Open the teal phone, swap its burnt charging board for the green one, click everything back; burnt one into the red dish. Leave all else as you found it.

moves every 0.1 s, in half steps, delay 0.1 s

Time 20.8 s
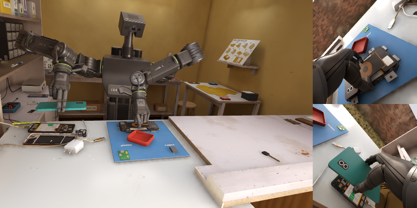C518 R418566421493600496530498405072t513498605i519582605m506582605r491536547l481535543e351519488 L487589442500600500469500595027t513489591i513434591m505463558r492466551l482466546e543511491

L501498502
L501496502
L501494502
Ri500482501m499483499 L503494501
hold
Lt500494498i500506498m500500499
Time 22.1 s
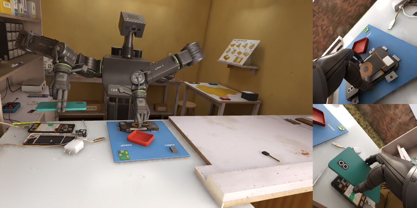C518 R418566421493600496530498405072t513498605i520582605m505582605r491536547l481535543e351519488 L487588442500600500469500595027t513488592i513434592m505463556r492465549l482465545e543510491

Li502512496r500501501
Lt501487496i502513495
hold
Lt501486496i502515495
Lt501485495i502515494r499499499
hold
Lt501483495i502516494m500500499l500500499
Lt501483494i502517493
hold
L503496501t502481494i503518493m500500499r500500499
L503494501t502481493i503519492l500500499
L503488501
L501478502t502479492i504520491m500499499
L501474502
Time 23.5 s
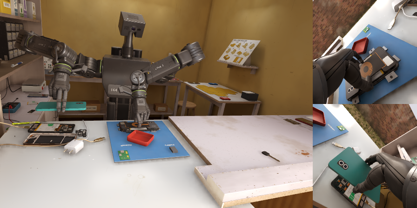C518 R418566421493600496530499405072t513498605i520582605m505582605r491536547l481535543e351519488 L487588442500600500469500595026t513488593i513434592m505463554r491465548l482465543e543510492

L502478504
hold
Li502521491m500500499r500499499
hold
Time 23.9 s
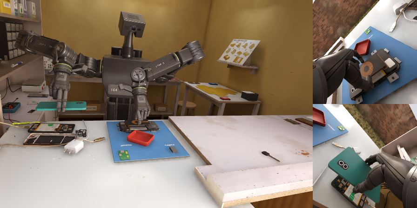C518 R418566421493600496530498405072t513498605i520582605m505582605r491536547l481535543e351519488 L487585442500600500469500595027t514487592i514433592m505462553r491464548l482465543e543509492

hold
R516490523503500501500 L520492511500510500500
R533484542 L543484519500520500500
R552482567505500502500 L572482532501532502500e590502564
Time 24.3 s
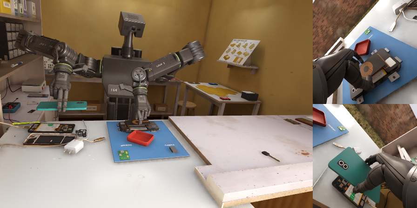C518 R420565424493600497530499405072t513498605i520582605m505582605r491536547l481535543e352518488 L490584443501600500473500596027t515487593i513434592m505462553r491464547l482465543e547509495

R564486579506500504500 L593486541501538502500e613512587
R570494588508500503500 L610490549500542500500e631540605
R570498590508500503500 L618494552500544500500e642580620
R568504591507500501500t503534498i498481501 L622496553500544500500e632600633
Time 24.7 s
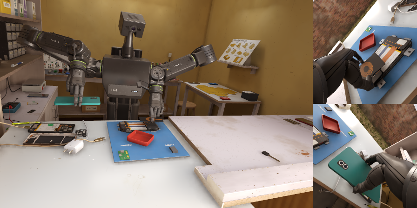C518 R431564438491600501530503405072t513498605i520582605m505582605r491536547l481535543e357513487 L507582450500600500496500600027t515487593i513434592m505462553r491464547l482465543e568514511

R568508589507500501500 L625502554500544500500e613612645
R570512579507500501500 L625504554500542500500t499479491l500499499e590612651
R574518567507500501500 L623506555500544500500
R578522552507500501500 L615510551499546498500
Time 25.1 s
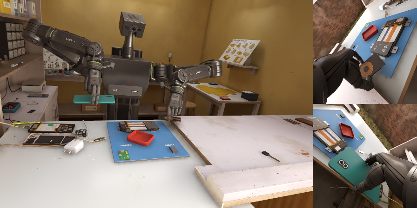C518 R443566451490599504530507405072t514497605i519582605m505582605r491536547l481535543e366506483 L528583459499600500521500598027t515487592i513433592m505462553r491464547l481465543e585533536

R581528538507500501500 L603512543499546498500
R580536529507498501500e594480460 L582516535499540498500
R574546525507498501500t500534498 L558518525500530500500
R559560521507500501500 L532518515501518497500
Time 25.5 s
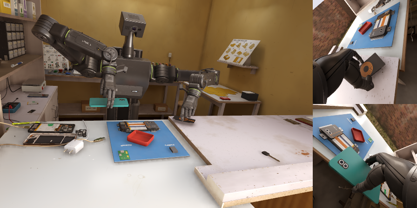C518 R457572457488599508530511405072t514497605i519582605m505582605r491536547l481535543e382502477 L543585465499600500544501590026t514487592i513433592m505462553r491464547l481464542e587545552

R541570515507500501500 L512512508501510497500
R524568510506500500500 L502506504
R509558505 Lt499484494i503517494
R502542504 L498498501500500500500t499494499i501506499
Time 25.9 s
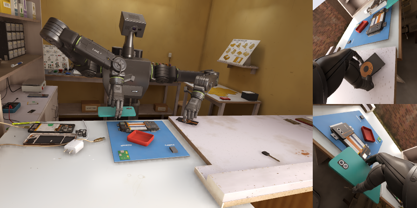C518 R462583459488599512530515406072t514497605i519582605m505582605r491536547l481535543e391506471 L545587466500600500547500588026t514487592i513433592m505462553r491464547l481464542e587546553

R499526503 L499498503t500501500i500499500
R497516503500500500500t499534498 Lt500502500
R496510502 Lt500502500i499497500
Re504500500 Lt500505499i500495501m500501502r500500501l500500501
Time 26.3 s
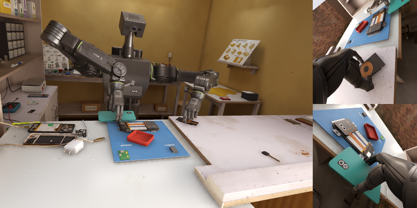C518 R463586459488599511530514406072t512497605i519582605m505582605r491536547l481535543e392507469 L545587466500600500547500588028t514488592i513432592m505462553r491464547l481464542e587546554

R496508502 Lt499506500i500495502m500501505r500502503l500501503
Lt499504501i500498501m500502506r500502506l501502505
Lt499502501m500501506r500501503l501503504
Li500501499m500500505l501501504
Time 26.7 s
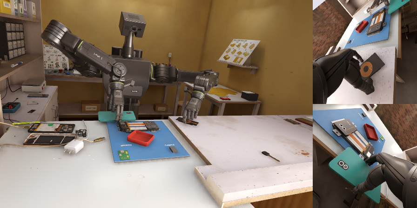C518 R463586459488599510530513406072t512497605i519582605m505582605r491536547l481535543e392507470 L545587466500600500547500588034t513493593i513428594m505464558r491466552l482467547e587546553

Lt500499499r500500502l500501503
Lr500500502l500500501
Lm500500501l500500501
Lr500500502
L496498500l501500501
Rt502535498i500482501 L495498498
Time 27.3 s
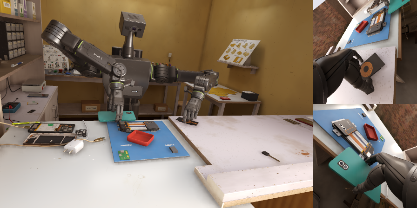C518 R463586459489599510530513406072t512497605i519582605m505582605r491536547l481535543e392507470 L545587466500600500547500588033t513492592i513429593m505464562r492466554l482467549e588546553

Lr500501501
hold
hold
L498494501
L494488500
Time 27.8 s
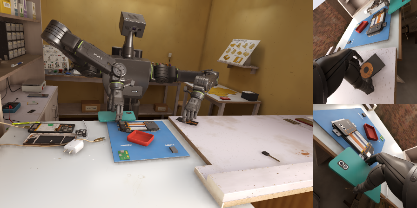C518 R463586459489599510530513406072t512497605i519582605m505582605r491536547l481535543e392507470 L545587466500600500547500588033t513492592i513429593m505464562r492466555l482467550e588546553

L477482492500508500500
L453478481500516500500t500497499i500503499
L422480470502526499500t500495498i500505498
L399484460501534497500
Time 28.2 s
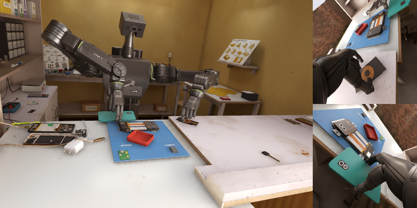C518 R463586459488599510530513406072t512497605i519582605m505582605r491536547l481535543e392507470 L540584464500600500552500585031t513491592i513430593m505464562r492466555l482467550e587541547

L384488456501536497500t500497499i500503499
L378492454500536500500t500498500i500501500
L376494452500534500500t500495500i501505499m500500499r500500499l500500499
L376496452500532500500t500499500i500502500m500500501r500499500l500500501
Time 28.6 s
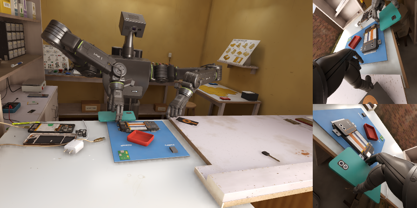C518 R463586459489599510530513406072t512497605i519582605m505582605r491536547l481535543e392507470 L522582456502600501568498573025t513487590i513434591m505464562r492466555l482467550e582532528

L374498453500532500500t500498500i500503500m500499500l500499500e438462383
L374498453500532500500t501491498i501510498m500500498r500500498l500500499e430470386
L374500453500532500500t500499500i500501500m500499500r500501500l500500499e424478391
L376502452500534500500t501494499i501507498m500500499r500500499e419494395
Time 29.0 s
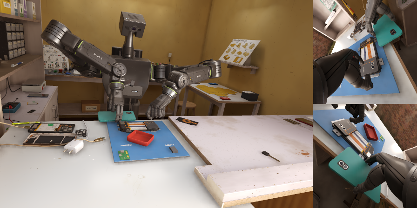C518 R463586459489599510530513406072t512497605i519582605m505582605r491536547l481535543e392507470 L501582448503600502581497559016t513481590i514441590m505463561r492466554l482467549e571526508

L378502454500536500500t500504501i499495501m500500502r500500501l500500501e412502400
L386504455500538500500e414514410
L402506463499534503500r500500501e423520426
Rt503535499 L426510473499528503500
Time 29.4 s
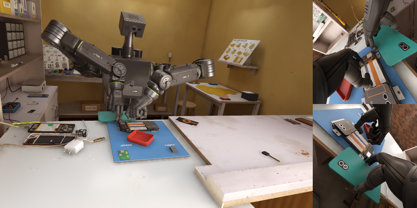C518 R463586459489599510530513406072t512497605i520582605m505582605r491536547l481535543e392507470 L482583440504600502591496541019t513483590i514438591m505463563r492466555l482467550e557527492

L454508484498518501500
L477504492
hold
hold
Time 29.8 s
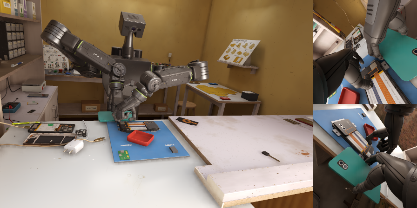C518 R463586459489599510530513406072t513497605i520582605m505582605r491536547l481535543e392507470 L474584437504600501595496531021t513484590i514437591m505463563r492466555l482467550e552529488

hold
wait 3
L503500501
hold
hold
